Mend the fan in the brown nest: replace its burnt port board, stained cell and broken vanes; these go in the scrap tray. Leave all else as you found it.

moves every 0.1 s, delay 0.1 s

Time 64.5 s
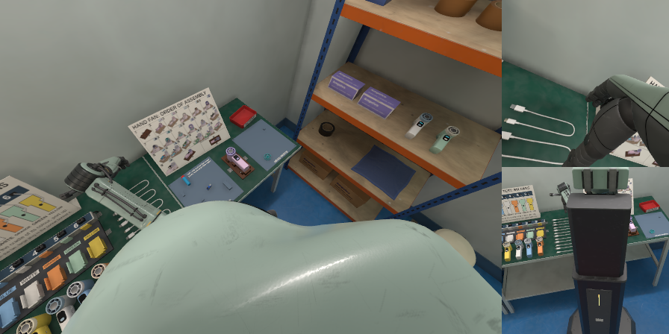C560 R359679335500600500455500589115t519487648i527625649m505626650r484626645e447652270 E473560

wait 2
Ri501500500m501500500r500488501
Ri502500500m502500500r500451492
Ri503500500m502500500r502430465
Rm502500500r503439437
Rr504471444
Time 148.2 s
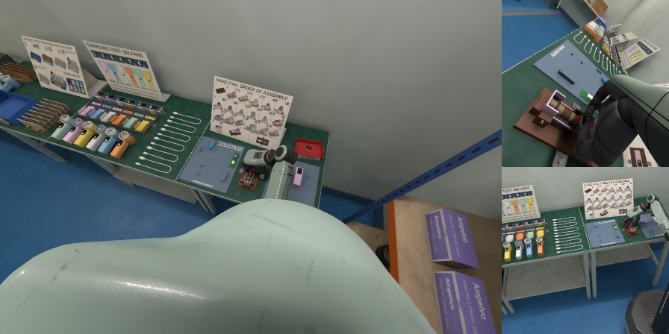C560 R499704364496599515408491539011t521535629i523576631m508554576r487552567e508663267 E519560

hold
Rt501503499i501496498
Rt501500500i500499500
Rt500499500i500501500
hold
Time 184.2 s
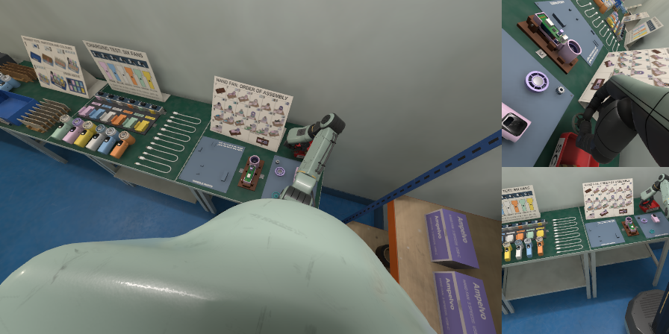C560 R557693387518597518407511535000t522545628i525566630m508554575r486551567e533645298 E519560

R547504510505500495500
R540503509505501496500
R532504507504501496500
R521510505503500497500
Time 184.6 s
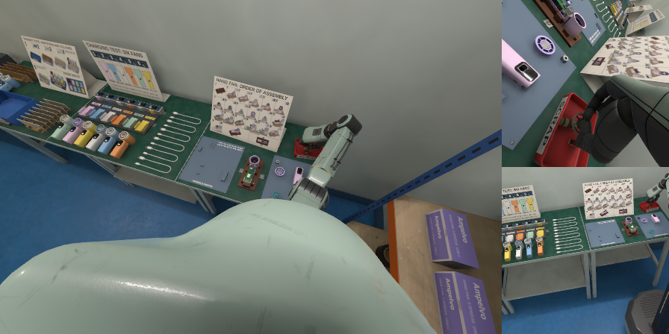C560 R577694392524594525408514536000t522545628i525566630m508554575r486551567e542638301 E519560

R511516503502500498500
R504520501
R500522500
R499518500
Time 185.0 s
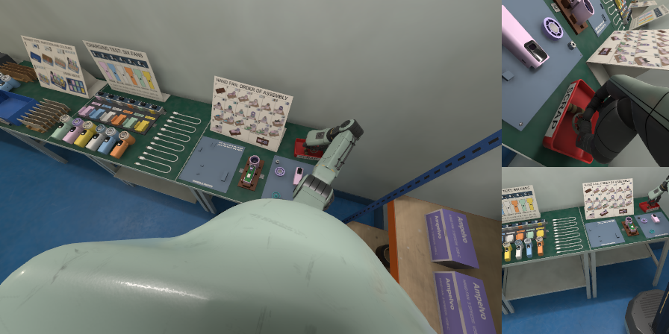C560 R582702393526593526408516536000t522545628i525566630m508554575r486551567e545636303 E519560

R499512500
R500505500
R500501500
hold
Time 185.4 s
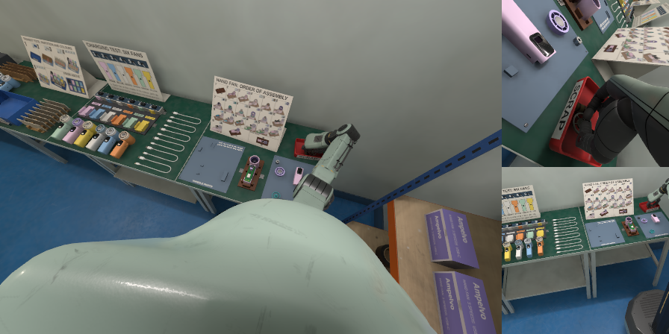C560 R582706393526593527408516536000t522545628i525566630m508554575r486551567e546635303 E519560

hold
Rt500502499i500497498
Rt499500500i500499500
Rt500499500i500501500
hold
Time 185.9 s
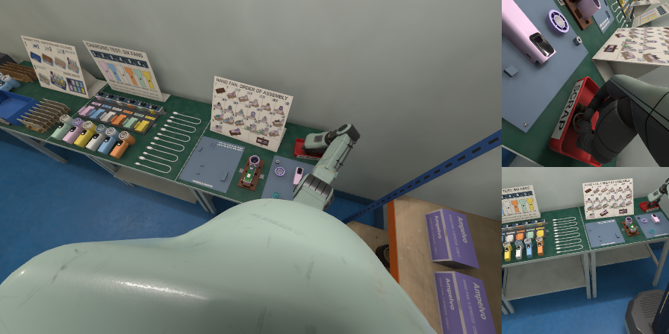C560 R582706393526593527408516536000t522544628i525567630m508554575r486551567e545635303 E519560

Rt501499500i500501500
Ri500501500
Rt500496500i500504500
hold
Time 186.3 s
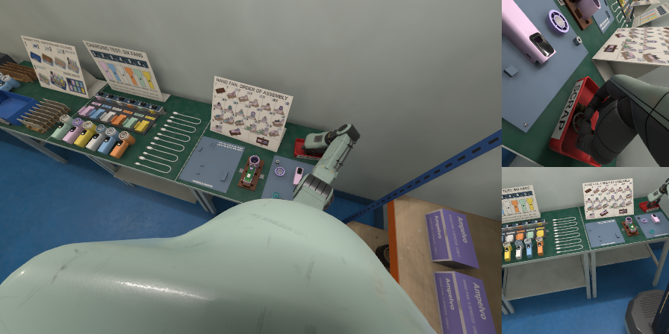C560 R582706393526593527408516536000t523543629i525568631m508554575r486551567e545635303 E519560

Ri500504500m500499503r500499503
Rt500499500i499502500m500498508r500499506
R500496500m500498509r500499506
R500489500m500499508r500499507
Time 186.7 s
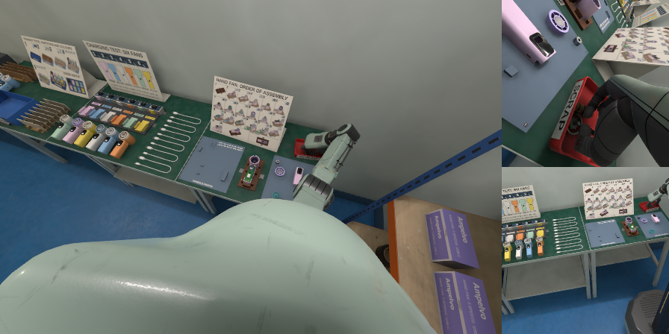C560 R582706393526593527408516536004t522539629i525573631m508552579r486550570e545635303 E519560

R500482500m499501506r500499506
R499477500m499501505r500499505
R497478496m500500503r500499503
R492485491499501501500m500500502
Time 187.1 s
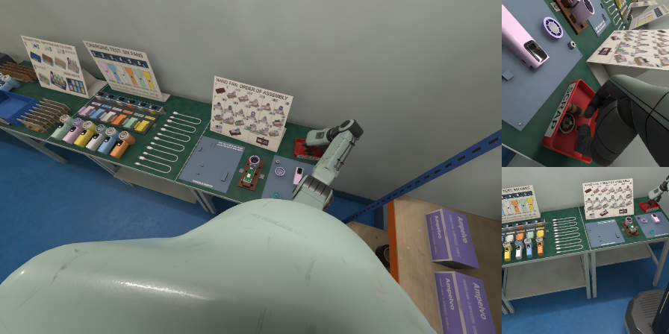C560 R582699393527593527408516536004t522539629i524573631m508552588r487549578e545636302 E519560

R485493482497503503500r500500501
R476497473496503505500
R470498467496504505500
R467499462495504506500
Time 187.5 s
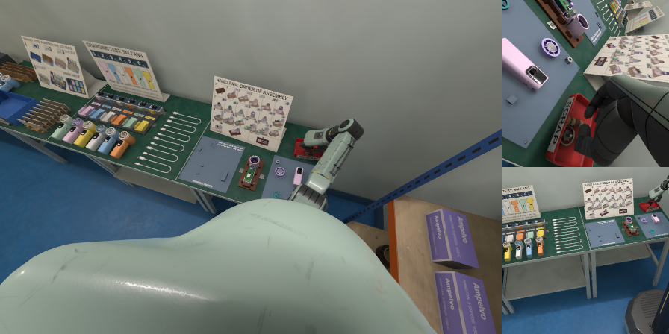C560 R575694385524594523409513539004t522539629i524573631m508552590r487548580e540643296 E519560

R466501460494504507500
R467503460494505507500
R466504460494505507500
R466506460495504507500
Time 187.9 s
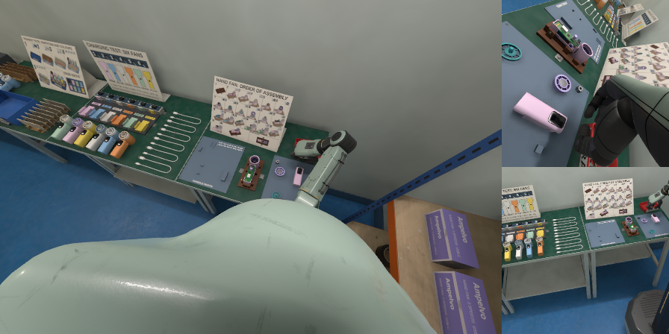C560 R560694368517597515411508545004t522539629i524573631m508552590r487548580e530654283 E519560

R466508461495504506500
R466510461494504506500
R467512461494504507500
R469513463495504507500
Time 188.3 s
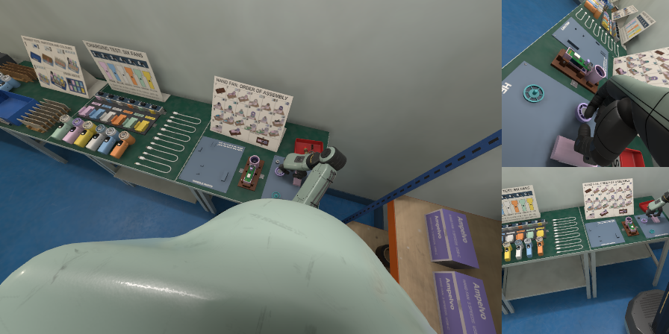C560 R544697350509599507413504550004t522539629i524573631m508552590r487549580e519662268 E519560

R473511469495503506500
R481508477496502504500
R489505487498502502500
hold
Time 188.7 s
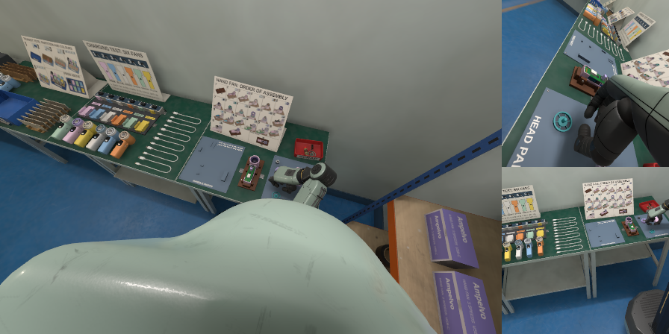C560 R532702336501600501416500554004t522539629i524573631m508552590r487549580e511665257 E519560

R499500499
R500500500
hold
R499504498t500501500
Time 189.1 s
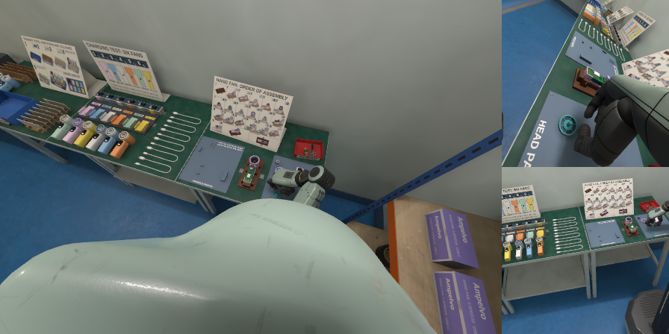C560 R531702334500600500416500555004t522539629i524573631m508552590r487549580e509665255 E519560

R496511495
R494516493
R494517494
R496515496
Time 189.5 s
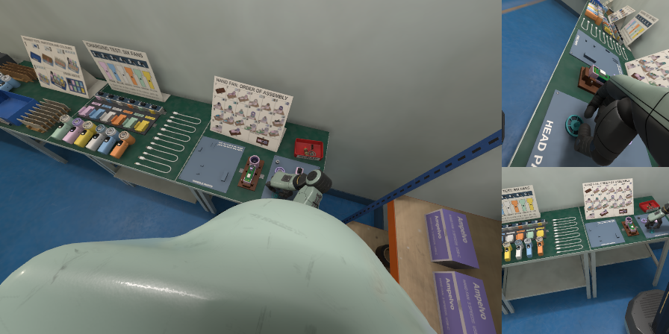C560 R529708332500600500416500555003t522540629i524573631m508552590r487549580e508665252 E519560

R498511498
R500506500
hold
R500500500
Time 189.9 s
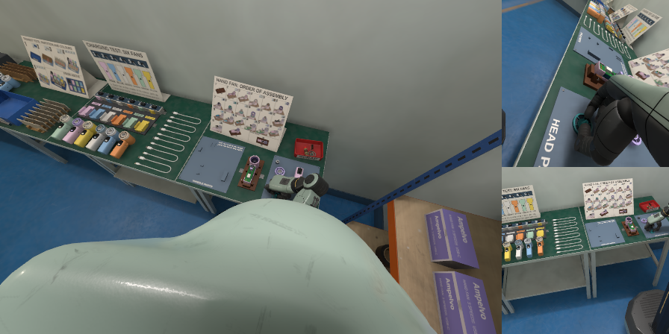C560 R528712331500600500416500555003t522540629i524573631m508552590r487549580e506666251 E519560

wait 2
Rt500503500i500497500
Rt500504500i501495500
Rt500504500
Rt500504500i501495500
Ri500495500
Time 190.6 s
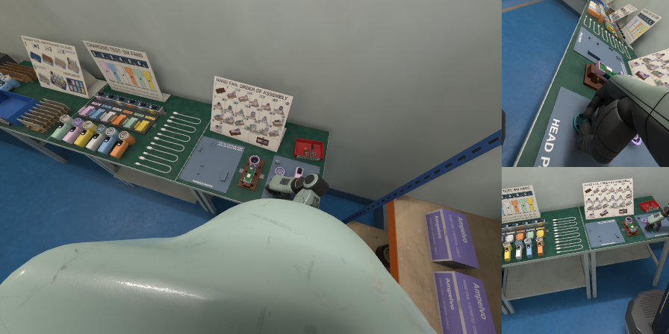C560 R528712331500600500416500555000t522543629i525569631m508552590r487549580e506666251 E519560

Rt500500499i500499499m500500499
Rt500502498i500497498m500500497r500500498
Rt501504497i501496497m500500496r500500496
R500499500m500500496
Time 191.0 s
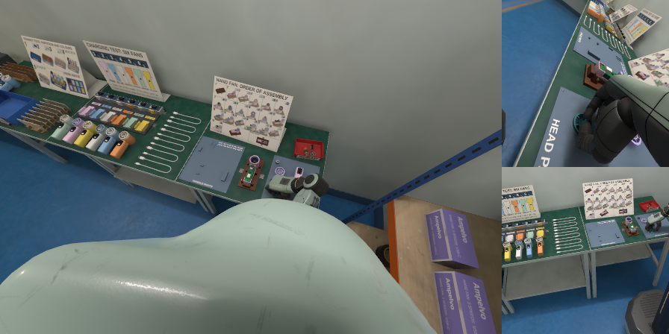C560 R528712331500600500416500555000t522544628i525568631m508552589r486549579e506666251 E519560

R500497500t501505498i501495498m500500496r500500496
R500494500m500500496r500500497
R500492500m500500496r500500497
R500488500t501505498m500500496r500501497
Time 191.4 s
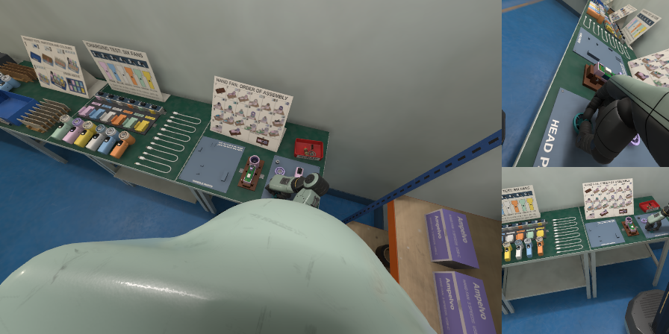C560 R528710331500600500416500555000t522544628i525567630m508552583r487549574e506666251 E519560

R500484500
R500487500500499501500i501495497m500500496r500501497
R500494500
Rm500501497r500501497
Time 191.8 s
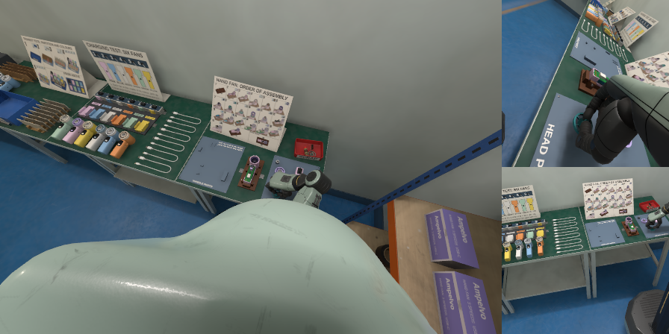C560 R528705331500600500416500554000t522545628i525567630m508552579r486550571e507665252 E519560

hold
R500500500
R498498503m500501499r500501499
R495493509501499499500
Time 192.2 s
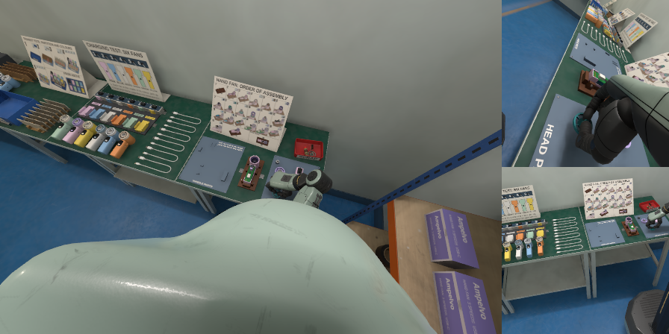C560 R528704331499600500416499554000t523545628i525567630m508553576r486551568e507665252 E519560

R490487517504497499500
R485482525506495499500
R481479531507495498500
R478479535507494498500
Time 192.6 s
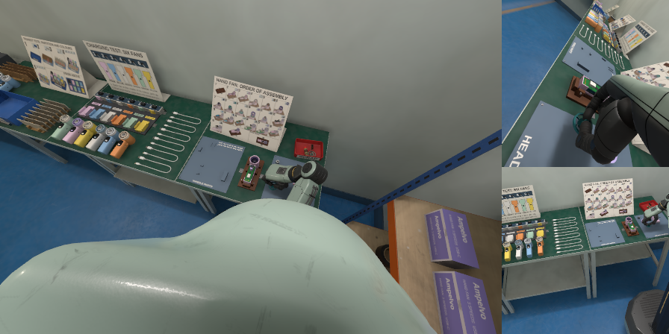C560 R523698341501600506413498549000t523545628i525567630m508554575r486551568e508665255 E519560

R477483537508493498500
R476488539509493498500
R476493540509493499500
R476497539509493499500
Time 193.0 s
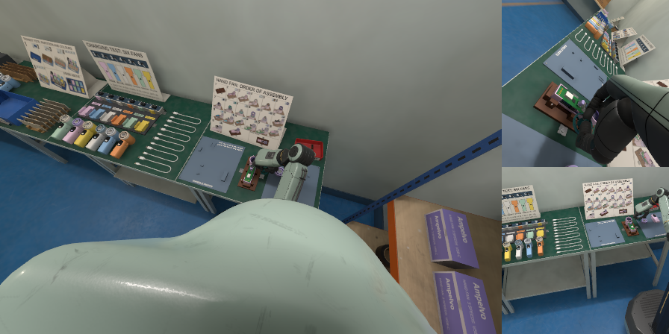C560 R513691358504598518408497540000t523545628i525567630m508554575r486551568e510664264 E519560

R478500535508494498500
R483502528507495499500
R489505519505497499500
R495510509503498500500
